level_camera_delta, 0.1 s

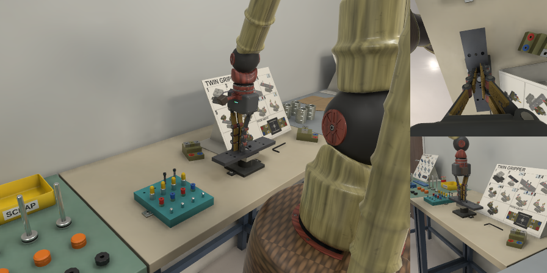R 117 411 928, 0 100 0, -60 0 80, 8. Camera 504, 0 38 93, 100 -1 0

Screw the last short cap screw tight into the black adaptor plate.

R500501504501560500492
